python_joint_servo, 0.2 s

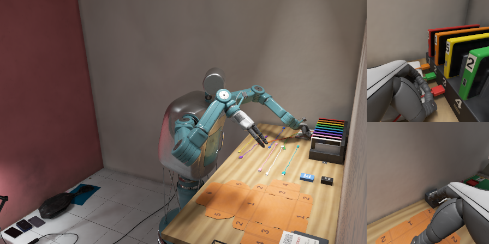R joints 106 64 -43 132 -112 114 -62, 505 -297 313, 51 35 -79, 57 -82 0, 96, tips 15 -12 123, 21 106 124, 4 106 125. L joints 115 68 -123 98 -146 67 -23, 620 519 13, 61 0 -79, 0 -100 0, 0, tips 18 -39 105, 19 -52 105, 7 -43 72. Torso joints 156. Base. Camera 807 -1431 804, -47 81 -34, 87 49 -5
right.servo_j([1.851, 1.110, -0.757, 2.301, -1.962, 1.982, -1.075])
right.gripper.move(0.096)
right.move_thumb(0.015, -0.012, 0.123)
right.move_index(0.021, 0.106, 0.124)
right.move_middle(0.004, 0.106, 0.125)
left.servo_j([2.007, 1.188, -2.155, 1.712, -2.553, 1.167, -0.400])
left.gripper.move(0.000)
left.move_thumb(0.018, -0.039, 0.105)
left.move_index(0.019, -0.052, 0.105)
left.move_middle(0.007, -0.043, 0.072)
torso.move(0.156)
base.move(0.000, 0.000, 0.000)

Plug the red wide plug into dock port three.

right.servo_j([1.850, 1.110, -0.758, 2.300, -1.963, 1.981, -1.075])
left.servo_j([1.997, 1.159, -2.147, 1.686, -2.533, 1.192, -0.379])
left.move_thumb(0.019, -0.046, 0.101)
left.move_index(0.021, -0.044, 0.102)
left.move_middle(0.007, -0.043, 0.069)
